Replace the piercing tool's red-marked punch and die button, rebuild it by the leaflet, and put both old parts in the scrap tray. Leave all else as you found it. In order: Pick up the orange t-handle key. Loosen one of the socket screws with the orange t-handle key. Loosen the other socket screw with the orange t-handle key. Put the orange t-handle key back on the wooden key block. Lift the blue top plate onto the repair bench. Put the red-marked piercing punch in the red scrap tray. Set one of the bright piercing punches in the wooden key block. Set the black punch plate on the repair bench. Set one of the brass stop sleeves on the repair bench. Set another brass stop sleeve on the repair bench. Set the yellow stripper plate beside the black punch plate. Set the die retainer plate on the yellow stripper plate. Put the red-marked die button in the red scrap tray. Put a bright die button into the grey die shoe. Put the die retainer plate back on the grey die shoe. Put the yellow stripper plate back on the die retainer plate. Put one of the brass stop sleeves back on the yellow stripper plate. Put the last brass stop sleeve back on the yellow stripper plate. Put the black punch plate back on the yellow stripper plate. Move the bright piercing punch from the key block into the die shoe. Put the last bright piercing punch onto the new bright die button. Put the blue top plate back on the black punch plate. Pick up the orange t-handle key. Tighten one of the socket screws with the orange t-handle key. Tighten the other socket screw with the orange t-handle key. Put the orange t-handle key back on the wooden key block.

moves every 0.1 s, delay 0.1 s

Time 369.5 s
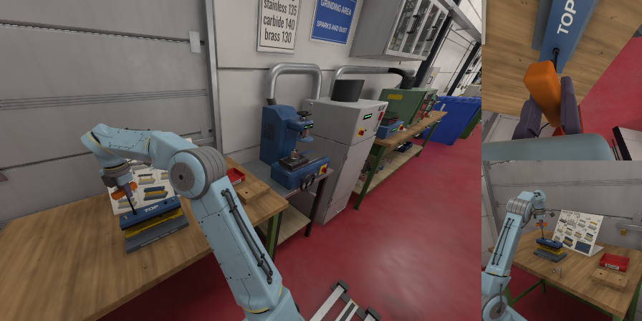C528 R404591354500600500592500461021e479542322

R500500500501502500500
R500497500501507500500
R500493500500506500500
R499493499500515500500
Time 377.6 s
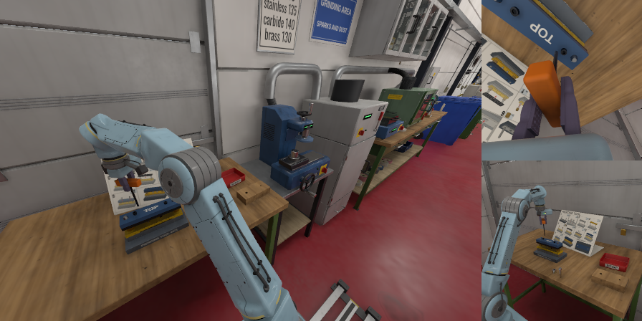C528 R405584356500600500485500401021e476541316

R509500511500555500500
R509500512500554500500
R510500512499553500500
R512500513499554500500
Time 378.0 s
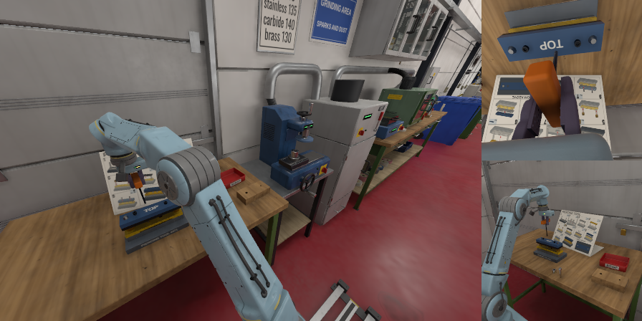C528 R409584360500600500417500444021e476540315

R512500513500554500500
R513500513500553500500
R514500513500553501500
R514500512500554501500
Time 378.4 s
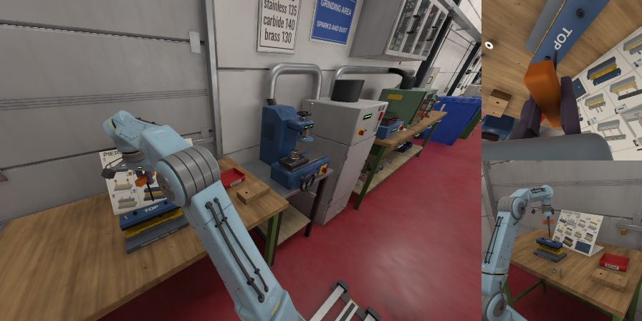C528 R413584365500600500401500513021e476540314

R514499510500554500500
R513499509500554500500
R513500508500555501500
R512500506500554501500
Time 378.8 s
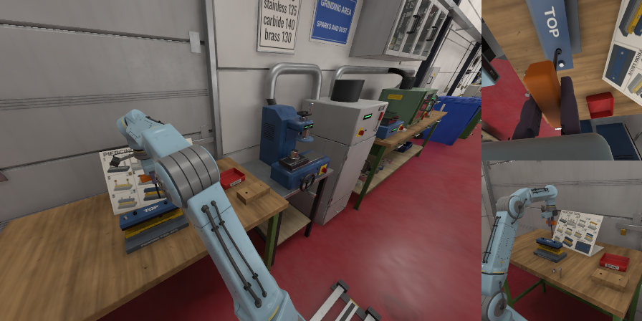C528 R420584371500600500450500587021e477539312

R511500504500554501500
R508500502500555500500
R507499499500554500500
R504500498500548501500
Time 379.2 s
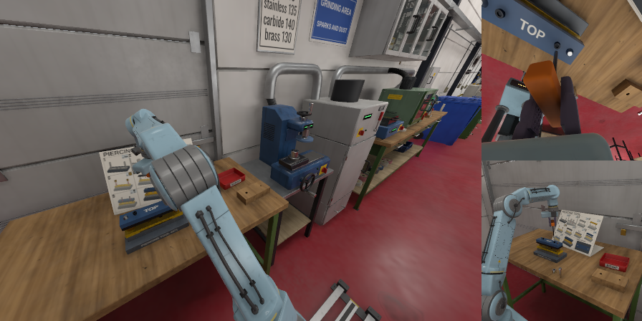C528 R425584373500600500531500595021e476538309

R503500498500541501500
R502500499500529500500
R501500499500517500500
R501501499500508500500
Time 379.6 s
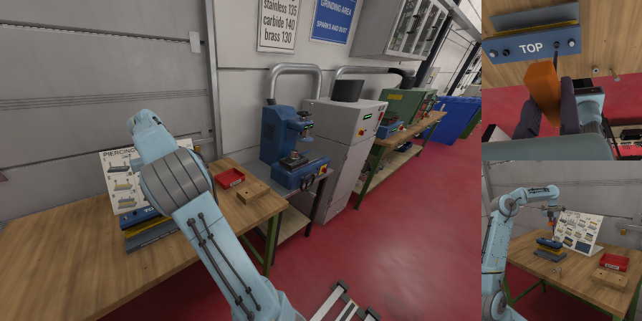C528 R426584372500600500578500563021e474538306

R500503499500503500500
R500504500
R500503500
R500502500
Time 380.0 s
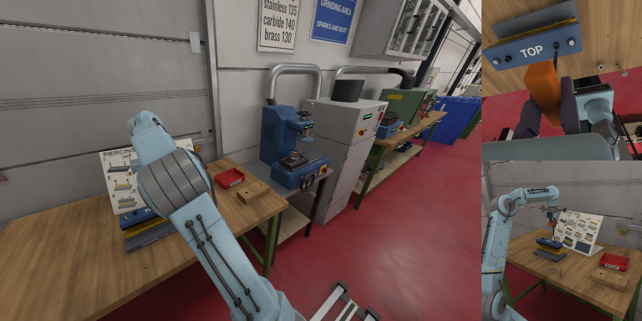C528 R426586372500600500584500554021e474538306

hold
hold
hold
R499506501500498500500
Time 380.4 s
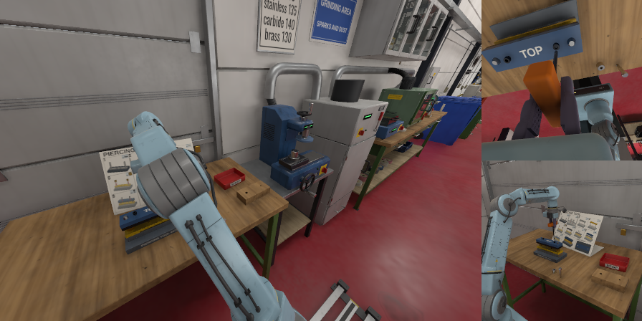C528 R426586372500600500584500554021e473538305

R499512501500497500500
R499515501500498500500
R500512500
R500507500
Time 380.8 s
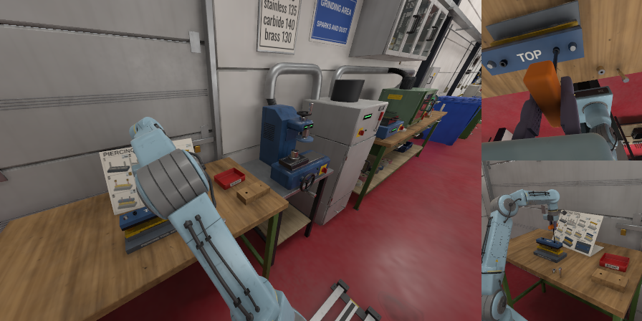C528 R426590372500600500583500556021e473538306

hold
hold
R499500501500489500500
R499500502500477500500
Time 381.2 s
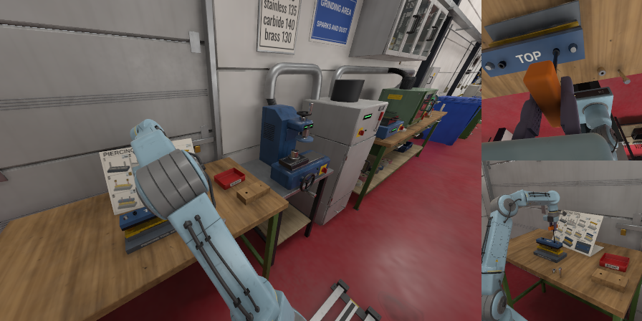C528 R426592372500600500583500556021e473539305

R497500502500463500500
R496500502500453500500
R495500502500448500500
R495500501500447500500
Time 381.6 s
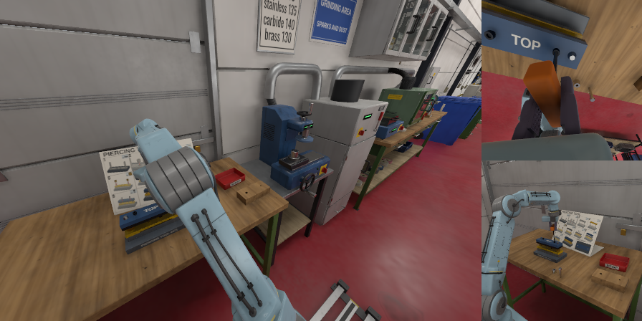C528 R425592373500600500534500594021e475539308

R495500500500447500500
R495500499500445500500
R495500498500444500500
R496500497500445500500
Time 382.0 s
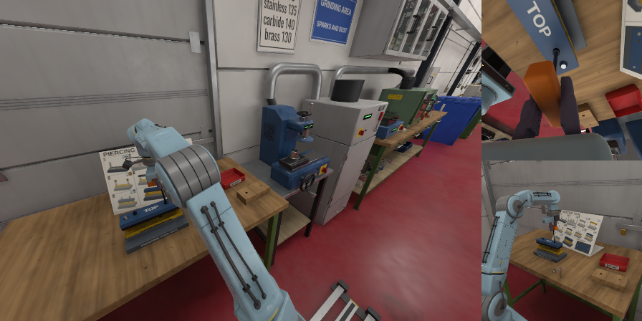C528 R423592373500600500464500593021e477539312

R497500496500445500500
R497500495501445500500
R498501495501446499500
R499501495500447499500
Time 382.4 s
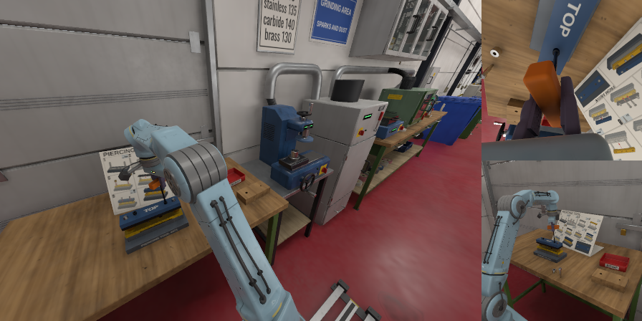C528 R421592371500600500403500526021e480538315

R501501496500447500500
R502500496500448500500
R502501496500447499500
R503501496500448499500e511498506
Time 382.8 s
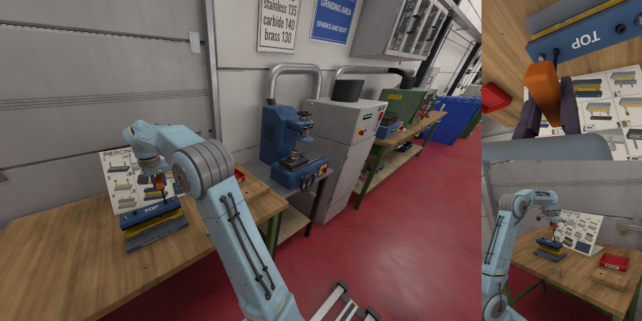C528 R422592369500600500414500448021e483537316

R504501497500448500500
R505501498500448500500
R505501499500447499500
R505501500500447499500
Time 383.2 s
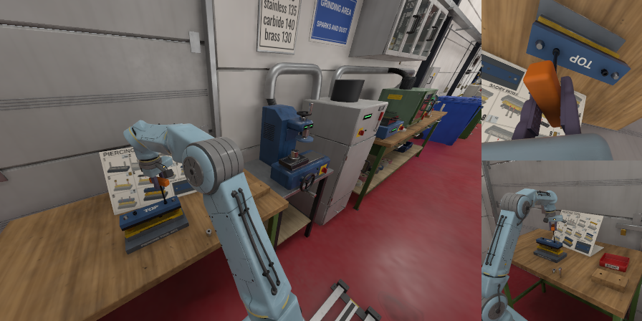C528 R423592368500600500467500405021e488536318

R505501501500448500500
R505501502500449500500
R504501503500449499500
R503501503500452499500
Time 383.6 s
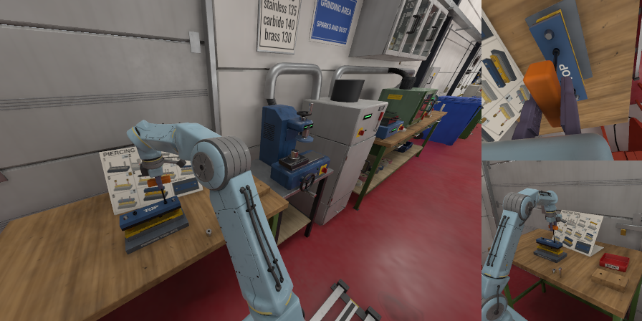C528 R425592369500600500553500415021e492536321

R503501503500456500500
R502501503500467500500
R501501502500479500500
R500500501500494500500
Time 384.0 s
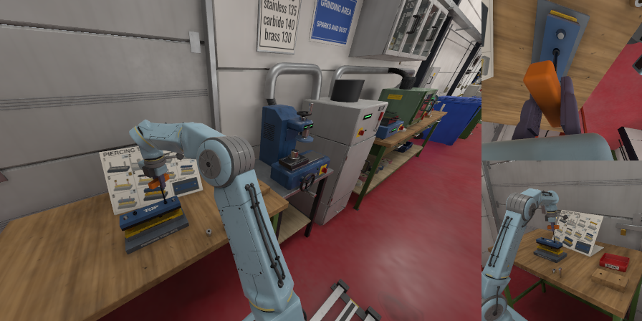C528 R426592370500600500591500458021e494537324

R500499500500504500500
R500495500500506500500
R500492499501508500500
R499494498501519500500
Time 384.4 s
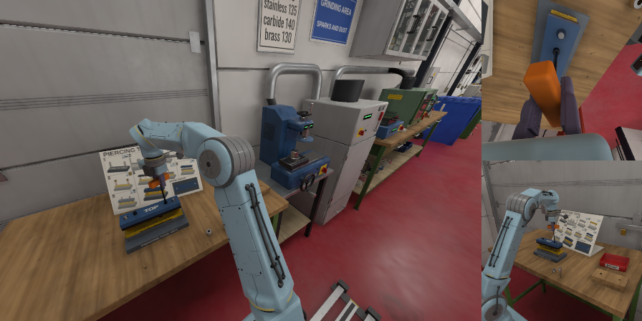C528 R427591370500600500590500455021e494537324

R498498498500531500500
R497500498499540500500
R496500497500546500500
R496500497500549501500
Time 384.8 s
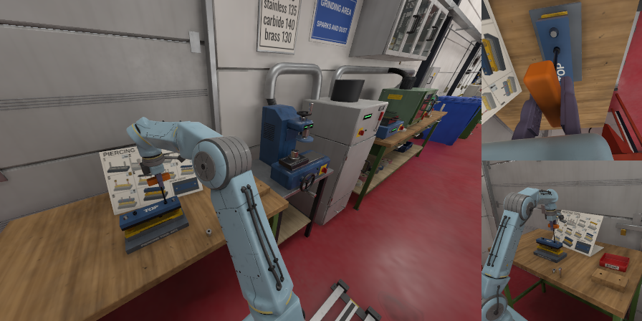C528 R426590369500600500557500418021e492536321

R496500498500552501500
R496499500500552500500
R495499500500552500500
R495500501500551501500
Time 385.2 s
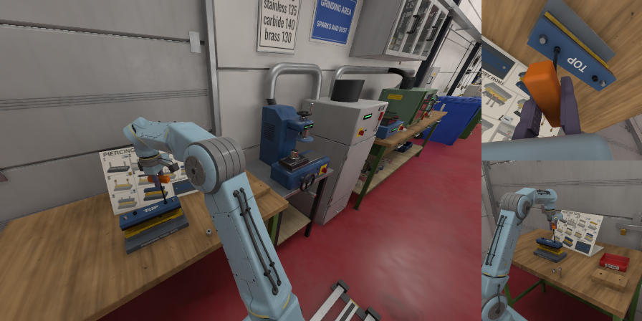C528 R424590368500600500483500402021e489536318

R495500502500552501500
R496500502499551500500
R497500503499552500500
R498500504500552500500
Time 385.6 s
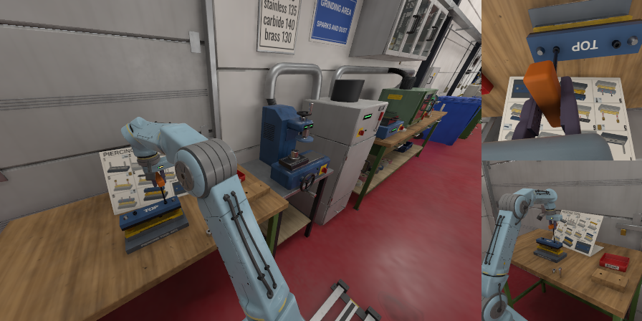C528 R422590369500600500418500443021e485537317

R499500505500554500500
R499500505500555501500
R500500505500554501500
R501500504500555501500
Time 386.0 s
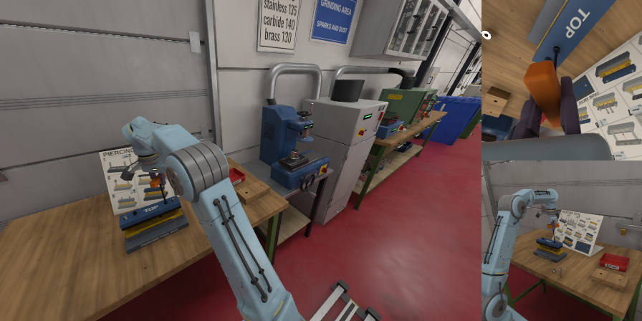C528 R421590371500600500402500521021e481538315

R503500504499555501500
R504500504499555501500
R504500504500554500500e497501497
R504500502500554500500
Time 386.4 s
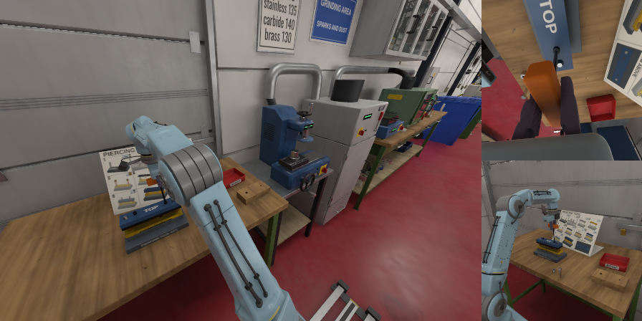C528 R422590373500600500450500587021e478538313

R505499501500554501500
R505499500500554501500
R505500499500555501500
R504500498500551500500
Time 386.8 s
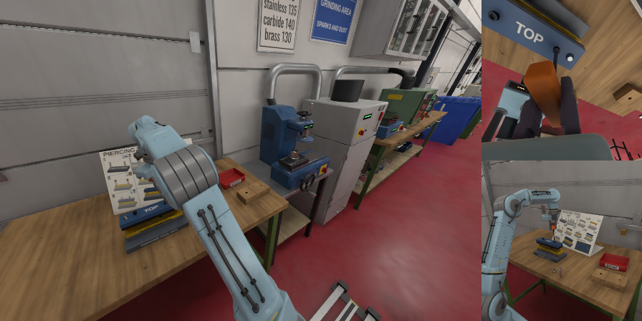C528 R424590373500600500530500595021e476538310

R504500498500545500500
R503501498500534501500
R502501499500522501500
R500501499500512500500
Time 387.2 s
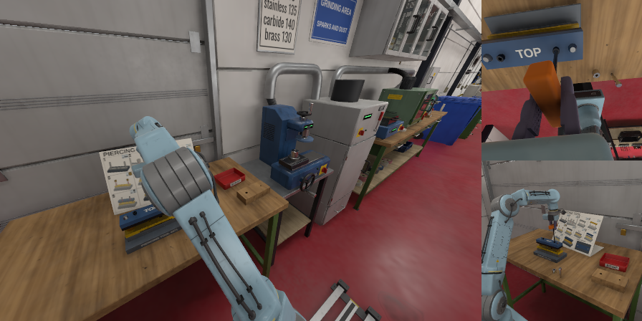C528 R426590373500600500576500565021e474538307

R500504500
R500505500
R500504500
R500502500500500500500
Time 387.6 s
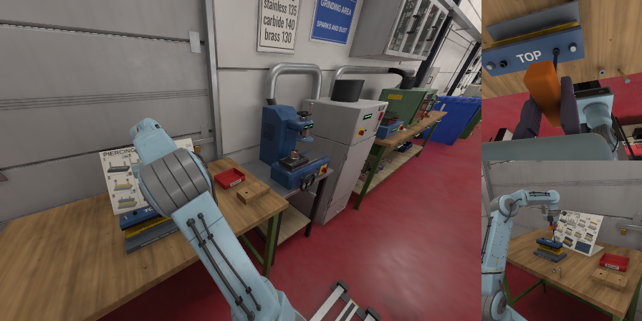C528 R426591373500600500583500556021e474538306

R500501500
hold
hold
R499500501500490500500
R499500502500477500500
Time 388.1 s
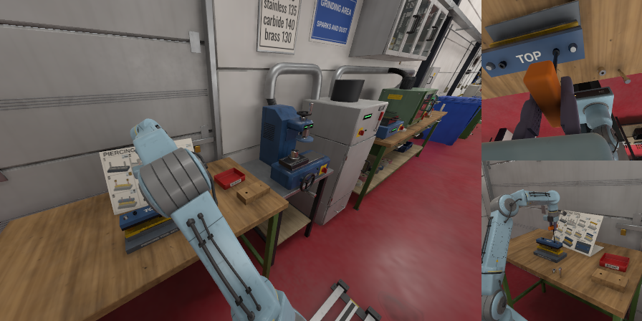C528 R426592373500600500582500557021e474538306

R497500502500463500500
R496500502500453500500
R496500502500449499500
R495500501500447500500
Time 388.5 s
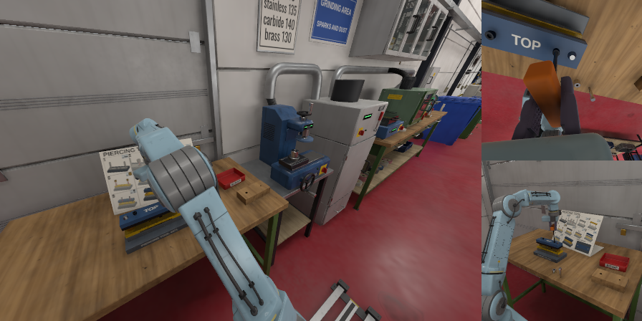C528 R425592373500600500535500594021e475538309

R495500500500447500500
R495501499500448500500
R496501498500448499500
R496501497500447499500
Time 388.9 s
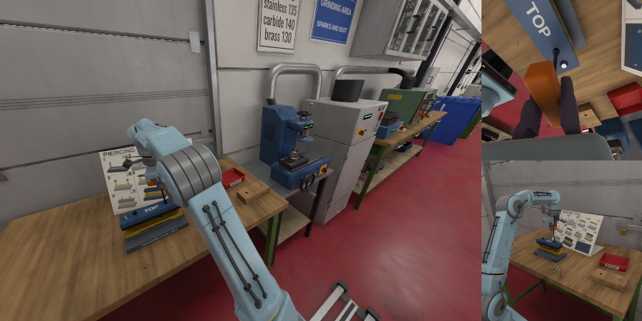C528 R423592373500600500457500590021e478538313

R497501496500447500500
R498501496500448500500
R498501496500447499500
R499501495500447499500
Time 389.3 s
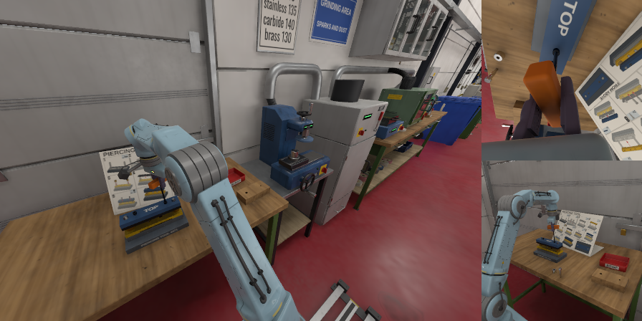C528 R421592372500600500405500532021e480538315

R500501495500448500500
R501501495500447500500
R502501496500447499500
R503501496501448499500
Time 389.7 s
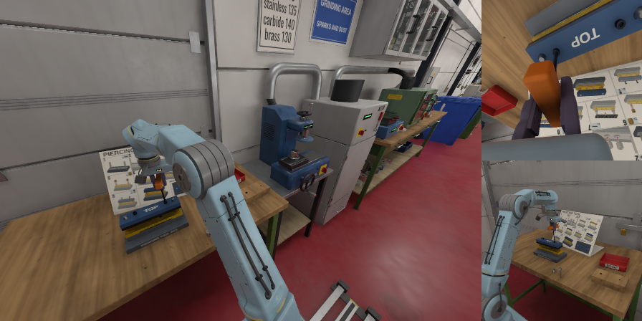C528 R422592369500600500411500454021e483537317

R504501497500448500500
R504501498500447500500
R505501499500447499500
R505501500501449499500
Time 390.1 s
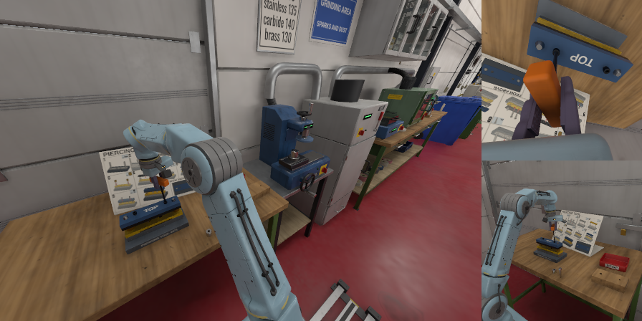C528 R423592368500600500471500404021e487536318

R505501501500449499500
R504501502500449499500
R504501503500449500500
R504501503500451500500
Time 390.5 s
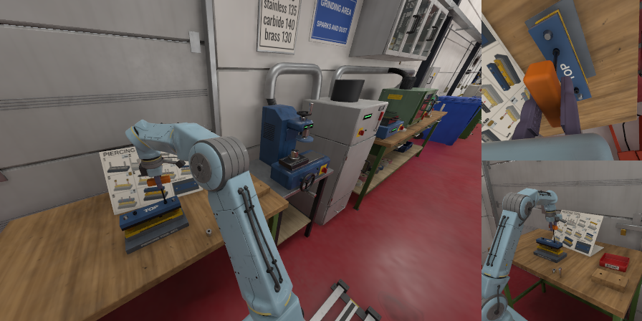C528 R425591369501600500547500412021e491536320

R503501504500454500500e509503510
R502501503500462500500
R501501503500474500500
hold
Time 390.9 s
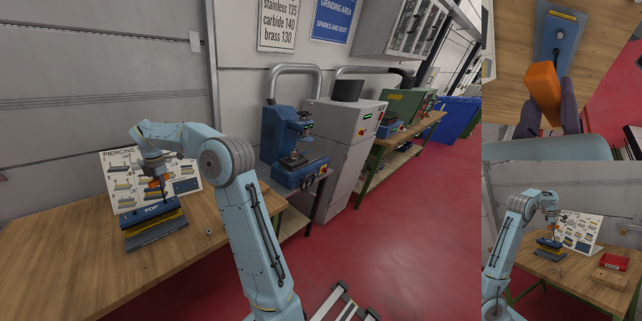C528 R426591370500600500590500456021e494537324

R500500500500501500500
R500497500500506500500
R500493500500506500500
R499493499500513500500
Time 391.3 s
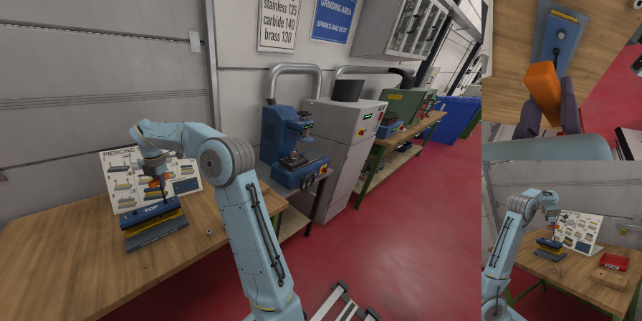C528 R426591370500600500590500456021e494537324

R499496498500526500500
R498499497500538500500
R497500497500545500500
R496500497500549501500
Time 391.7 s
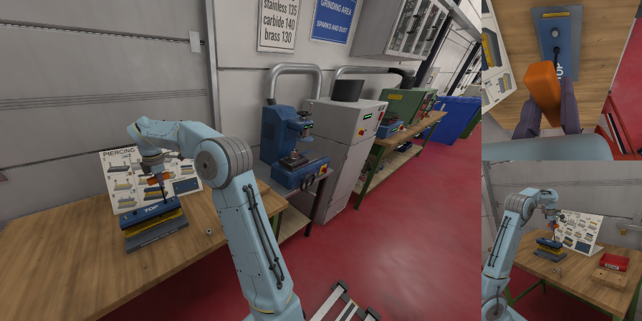C528 R426589369500600500569500428021e493536322

R495500498500550501500
R496500499500552500500
R495500500500552500500
R495500500500552500500
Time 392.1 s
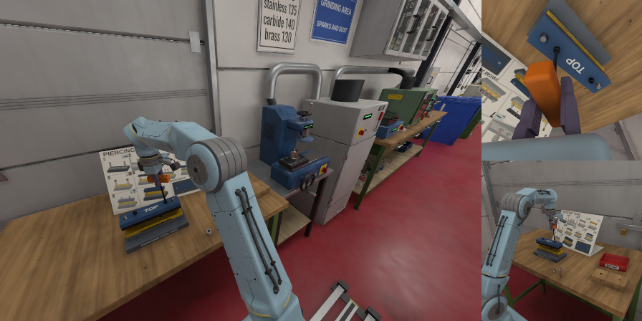C528 R424589368500600500491500400021e490536319

R496499501500552500500
R496500502500552500500
R497500503500552501500
R497500504500552501500
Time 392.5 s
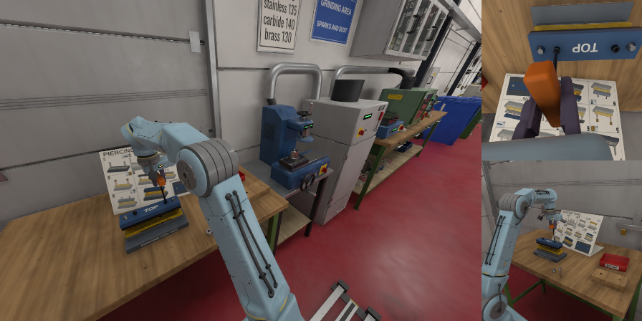C528 R422589369501600500423501437021e485537317

R498500505499553501500
R499500505499554500500
R500500505500555500500
R501500504500554501500
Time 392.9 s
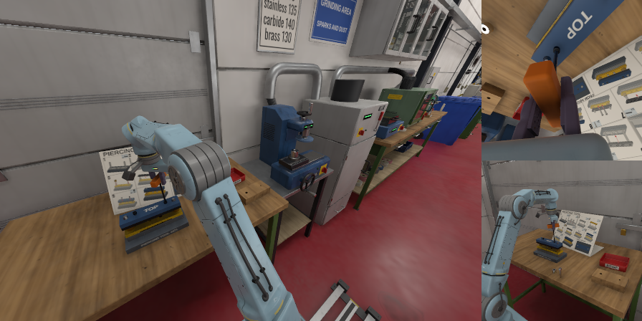C528 R421589371500600500401500513021e482538316

R502500504500554501500
R503499504500554500500
R503500503500555500500
R504500503500554501500
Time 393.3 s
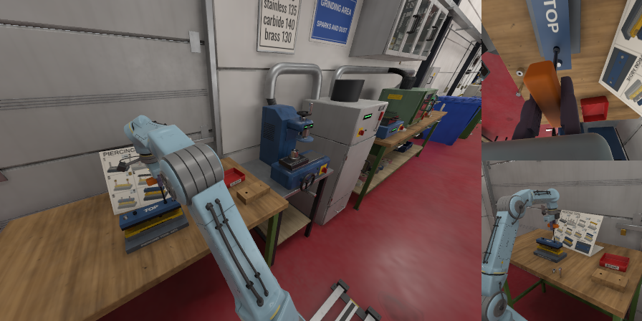C528 R422589373500600500434500575021e479538314

R505500502500554501500
R506500501500554501500
R505500499500555501500
R505499498500553501500
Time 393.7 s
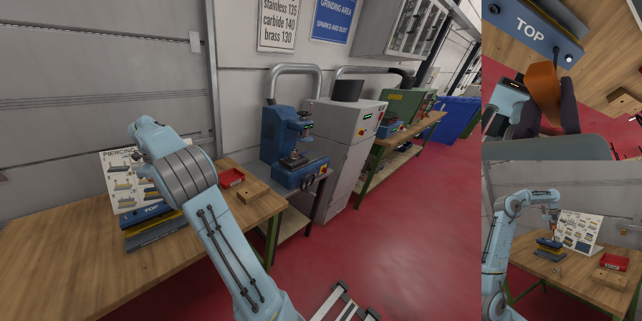C528 R424589374500600500522500598021e476538310

R504500498500547501500
R503500498500539501500e499499495
R502501499500527500500
R501501499500516500500
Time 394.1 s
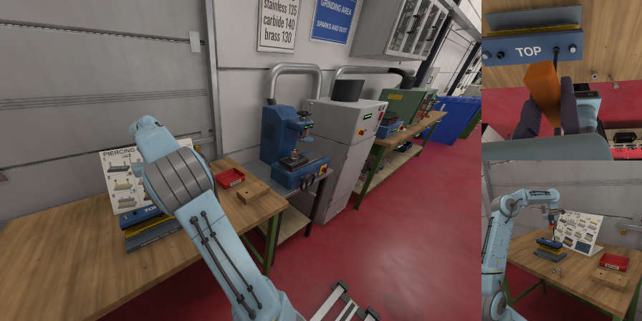C528 R426589373500600500574500568021e475538307

R500503499500507500500
R500504500500502500500
R500505500
R500504500
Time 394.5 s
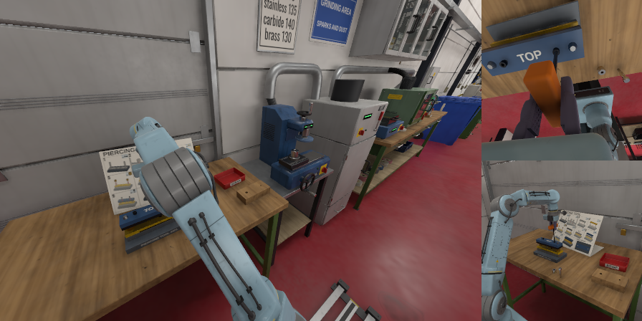C528 R426591372500600500583500556021e474538306

hold
hold
R499500501500490500500
R499500502500477500500
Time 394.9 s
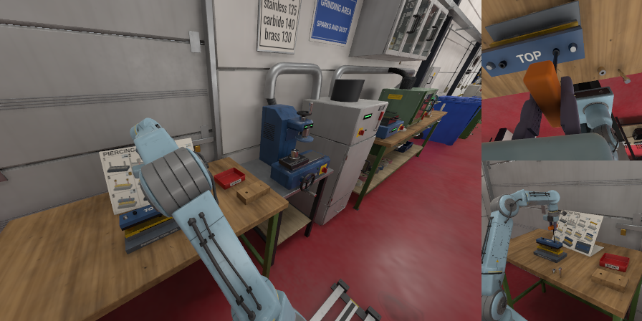C528 R426591372500600500582500557021e474538306

R497500502500463500500
R496500502500453499500
R495500502500449499500
R496500501500447500500
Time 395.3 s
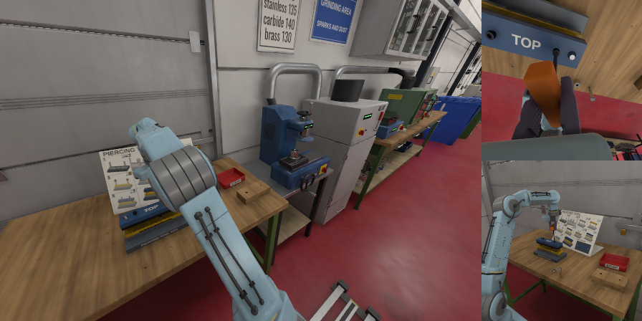C528 R425591373500600500536500593021e476538309

R496500500500447500500
R495500499500447500500
R495501498500448499500
R496500497500448499500
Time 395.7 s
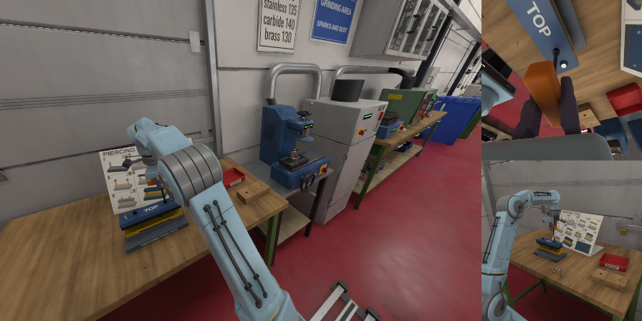C528 R423591373500600500457500590021e478538313

R497500496500447499500
R498500496500447500500
R499501495500447500500
R499501495500447499500
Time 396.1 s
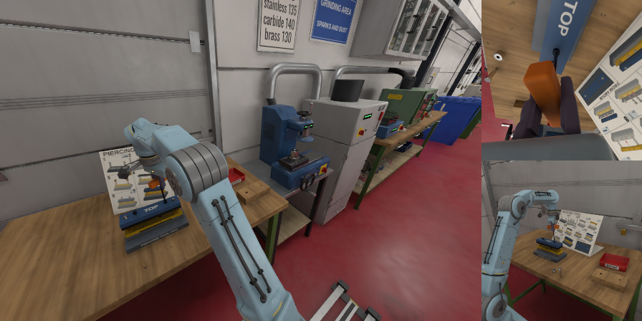C528 R421591372500600500405500532021e480538315

R500501495500448499500
R501501495500447499500
R502501496500447500500
R503501496500447499500
